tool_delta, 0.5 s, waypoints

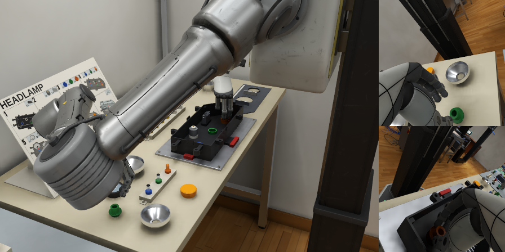R 130 648 1324, 0 100 0, 1 0 -100, 14, tips 16 36 134, 26 66 135, 7 66 135, -11 47 60. L -199 615 816, 0 100 0, -97 0 -24, 35, tips 14 -25 134, 26 -77 136, 7 -76 135, -11 -44 72. Base. Camera 694, 0 47 88, 100 1 0

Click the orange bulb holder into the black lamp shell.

R500501516500500500486t503535484i497482493m499483491r500500500 L501500500500500500501t500500500i500500500m500500500r500500500 B500500500
